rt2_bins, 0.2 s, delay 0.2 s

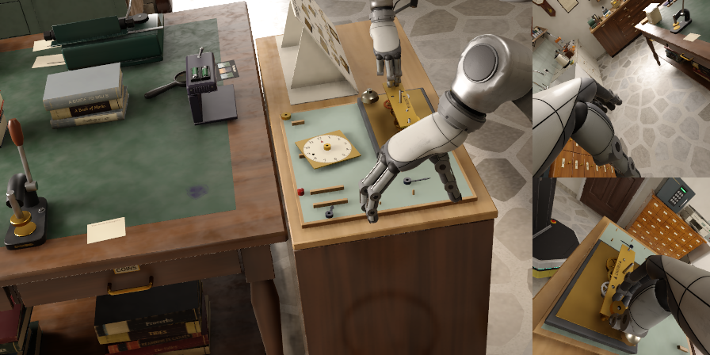R 471 -649 98, 0 0 -100, 14 99 0, 18, tips 15 32 134, 25 65 135, 7 66 135, -11 44 67. L 633 236 435, 0 0 -100, -100 0 0, 104, tips 9 10 133, 25 -112 135, 6 -113 135, -11 -113 131. Base. Camera 837 1111 1172, 0 -80 -60, -99 10 -13

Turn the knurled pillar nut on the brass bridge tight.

0 128 128 128 128 128 77 248 128 128 128 128 128 128 127 127 128 128 129 126 128 128 128 128 128 128 0 128 128 128 128 128 128 128 128 128 128 128 128 128 128 128
